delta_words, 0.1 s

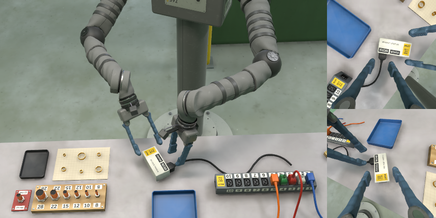R -97 1230 878, 35 76 -55, -87 5 -49, 70. L 4 1232 836, -20 97 -11, -45 1 89, 43. Camera 1310, -3 76 65, 100 3 0

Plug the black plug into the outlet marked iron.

R left 20 up 36 away 21 tipaway 0 open 17 L right 16 up 38 away 8 tipaway 1 open 25
